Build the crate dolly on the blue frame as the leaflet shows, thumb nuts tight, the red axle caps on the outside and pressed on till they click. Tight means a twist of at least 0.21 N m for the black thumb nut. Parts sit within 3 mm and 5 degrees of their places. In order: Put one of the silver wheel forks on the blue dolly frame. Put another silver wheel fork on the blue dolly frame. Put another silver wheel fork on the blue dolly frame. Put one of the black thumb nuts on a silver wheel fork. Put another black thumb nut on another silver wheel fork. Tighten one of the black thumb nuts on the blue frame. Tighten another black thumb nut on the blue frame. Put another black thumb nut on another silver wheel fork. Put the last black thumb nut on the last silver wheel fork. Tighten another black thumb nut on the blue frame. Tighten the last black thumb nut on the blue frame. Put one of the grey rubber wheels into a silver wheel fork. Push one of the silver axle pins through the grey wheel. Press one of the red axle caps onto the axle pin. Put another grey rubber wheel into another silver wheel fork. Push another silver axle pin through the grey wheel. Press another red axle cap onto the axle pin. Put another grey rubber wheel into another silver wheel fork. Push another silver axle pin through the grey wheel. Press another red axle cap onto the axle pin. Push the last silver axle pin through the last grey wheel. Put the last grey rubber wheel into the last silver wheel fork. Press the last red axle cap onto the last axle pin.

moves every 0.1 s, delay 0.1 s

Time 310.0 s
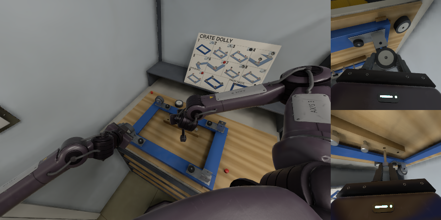C548 R516639360492571570401500489016e591553314 L452634336510565575421459546058e382593234

L500502498
L499502499
L499502499
L500502499
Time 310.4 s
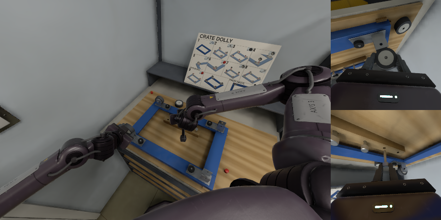C548 R516639360492571570401500489016e591553314 L452636336510565575421459545058e382593234

hold
hold
hold
L500504498
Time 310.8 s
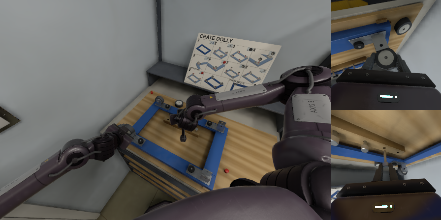C548 R516639360492571570401500489016e591553314 L452636336510565575421459546058e382593234

L500509498
L500510499
L500509499
L500509498
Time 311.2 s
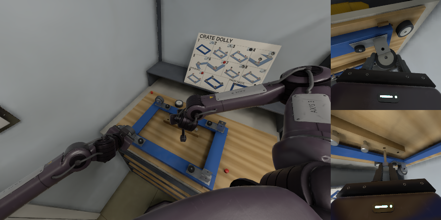C548 R516639360492571570401500489016e591553314 L452640336510565575421459545058e382594233

L500508498
L500507499
L500506499e500499502
L500505499e500499502
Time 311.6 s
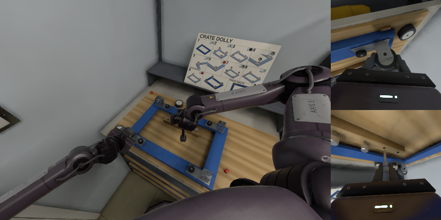C548 R516639360492571570401500489016e591553314 L452644336510565575421459546058e383594233

L499504499e500500501
L500503498
hold
hold
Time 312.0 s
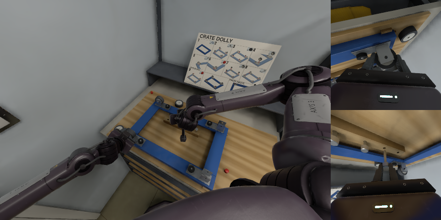C548 R516639360492571570401500489016e591553314 L452646336510565575421459545058e383594233

R499496499498500502500
R496493498495499505500
R491493497490499508500
R485496496486500511500
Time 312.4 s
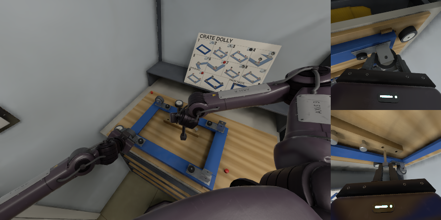C548 R515638360488574566401494488016e593552312 L452646336510565575421459545058e383594233

R478498496483500514500
R471498494480500515500e495496503
R468498493478500515500
R467498493478501514500
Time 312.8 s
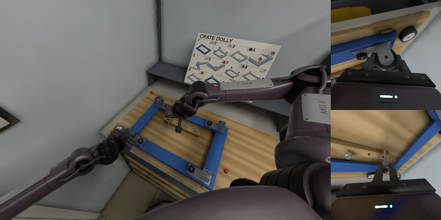C548 R504637358471585544404471494016e593551312 L452646336510565575421459545058e382594233

R466499493477501513500
R465499493476501512500
R465499492475501511500
R466499492474501510500
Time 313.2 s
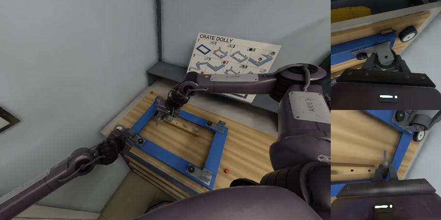C548 R489637356455588513412454510016e587553316 L452646336510565575421459545058e383594233

R466498493474501509500
R467498493474500508500
R469499493475500507500
R473499493476500505500
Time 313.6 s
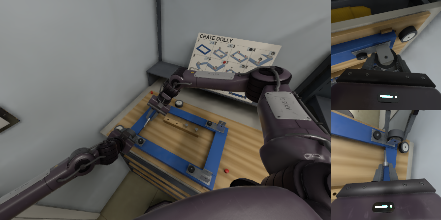C548 R474637353444580479418451530016e573558322 L452646336510565575421459545058e383594232

R480500494480499503500
R485499496484499503500
R492500496488499502500
R496500497492500501500
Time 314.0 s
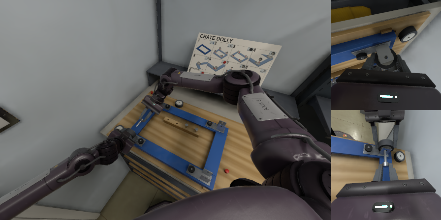C548 R466637352440567456420457543016e558562325 L452646336510565575421459545058e383594232

R499500498496500500500
hold
hold
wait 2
R497506498
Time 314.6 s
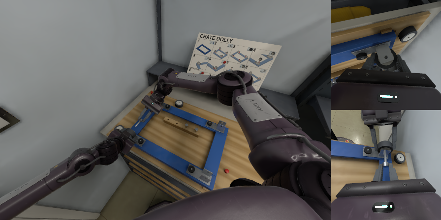C548 R465638351440565453420460545016e553563325 L452646336510565576421459545058e383594232

R494512498
R493513498
R494510499
R495509498
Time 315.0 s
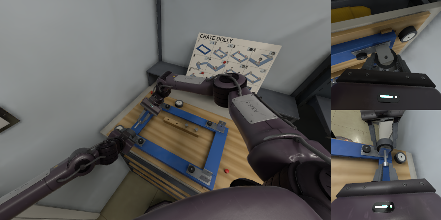C548 R463642351440565452420460545016e550565325 L452646336510565576421459545058e383594232

R496508498
R497504497
R499501497
R500500497
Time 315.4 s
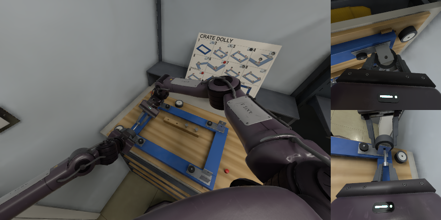C548 R461645351440565453420460545016e547567325 L452646336510565576421459545058e383594232

R500499497
R500499497
hold
hold
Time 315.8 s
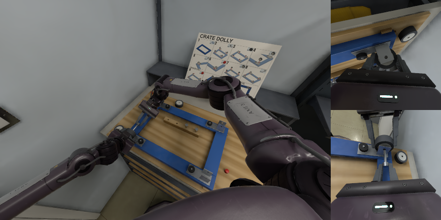C548 R461646351440565453420460545016e547568325 L452646336510565576421459545058e383594232

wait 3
R501499498
hold
hold
R501498497
hold
hold
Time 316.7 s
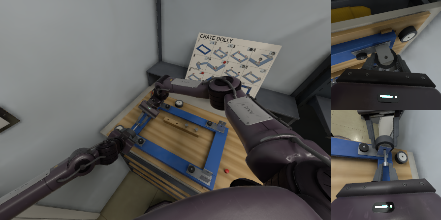C548 R461645350440565453420460545016e547568325 L452646336510565576421459545058e383594232

hold
hold
R500499497
hold
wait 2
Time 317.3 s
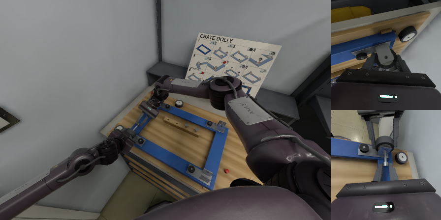C548 R461645350440565453420460545016e548568325 L452646336510565575421459545058e383594232

L501499499
hold
R500499497
R499499496
R499499496
R499499496
hold
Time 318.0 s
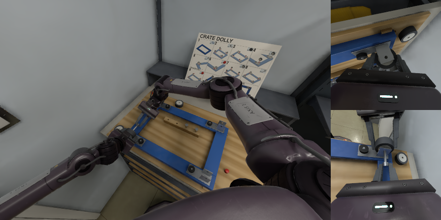C548 R460645349440565453420460545016e548568325 L452646336510565575421459545058e383594233

hold
R501499498
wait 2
R500499497
R500499495
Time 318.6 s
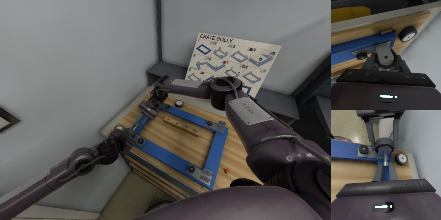C548 R460645349440565453420460545016e548568325 L452646336510565575421459545058e383594233

R500499495
R500499497
R500499498
hold
hold
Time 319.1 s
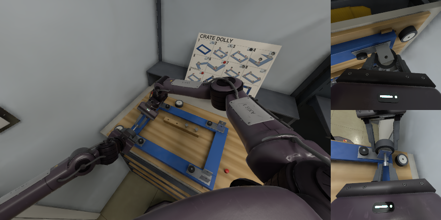C548 R459645348440565453420460545016e549568325 L452646336510565575421459545058e383594233

R499499496
R498499493
R498499492
R498499493
R498499494
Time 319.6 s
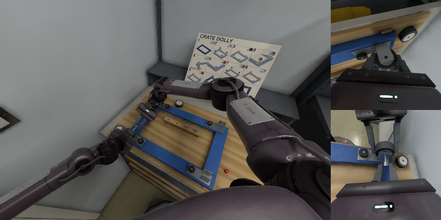C548 R458645346440565453420460545016e550569325 L452646336510565575421459545058e383594233

R498499495
R498499495
R498499495
R499499495
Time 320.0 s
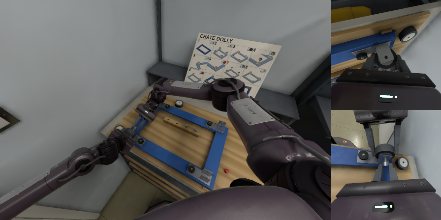C548 R457645344440565453420460545016e550569324 L452646336510565575421459545058e383594233

R499499495
hold
hold
hold
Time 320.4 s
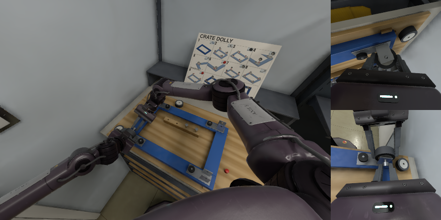C548 R456645343440565453420460545016e551569324 L452646336510565575421459545058e383594233

R500500497
R498499494
R498499494
R499499495
R499499496
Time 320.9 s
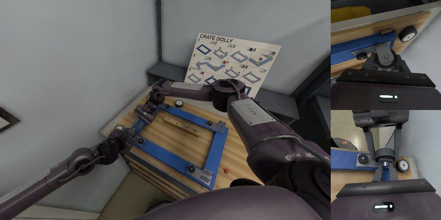C548 R456646341441565453420460545016e551570324 L452646336510565575421459545058e383594233

R499499496
hold
hold
hold
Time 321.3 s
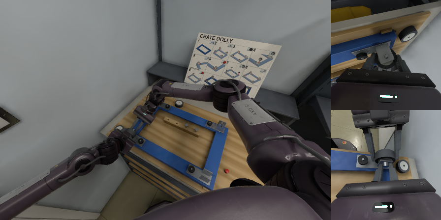C548 R455646341440565453420460545016e551570324 L452646336510565575421459546058e383594232

R500499497499499501520 L500499498501500500517
hold
R500499497500500500500
hold
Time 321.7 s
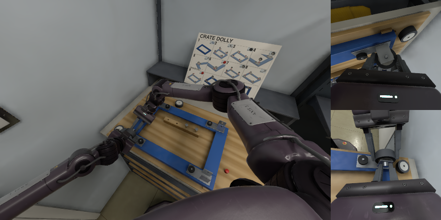C548 R455646341440564452420459545016e551570324 L452646335510564576421459545058e383594232

hold
R500499498
R501499499 L500499499
R505496504 L500494494
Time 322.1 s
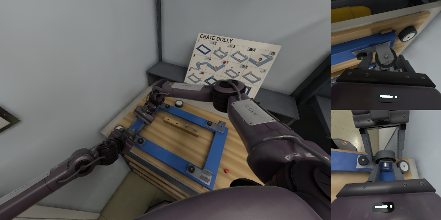C548 R455645340440564452420459545036e551570324 L452646336510564576421459545075e383594232

R510490510 L499486489
R511480510 L499477486
R509470507 L499470487
R505463503e506479502 L500465492
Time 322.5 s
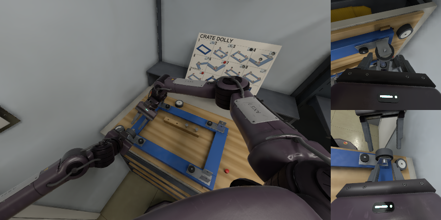C548 R459639344440564452420459545036e553567325 L452638331510564576421459545075e381592230

R503461500 L500465497
R501468499500500500500 L500471499
R501477500 L500478500
R501488499 L501489500
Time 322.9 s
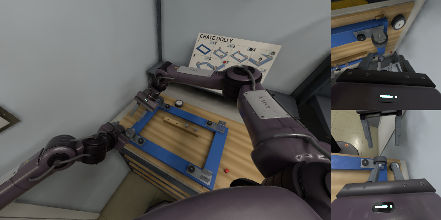C548 R459624345440565453421459545036e557559326 L451624330510564576421459545075e380590232

hold
hold
R500499499 L500499499
B500499499
B496495490
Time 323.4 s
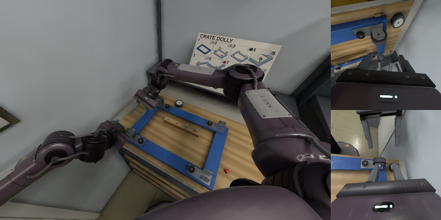C548 R459623345440564453421459545036e557558325 L451623330510564576421459545075e380589233

B488487473
B480480456
B474474444
B472472440
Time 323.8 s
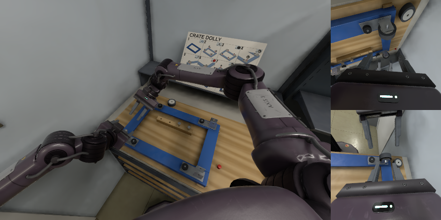C548 R461623345441565452420460545036e560558325 L453623330510564576421459545075e383589233

B474474444
B479479454
B487486470
hold
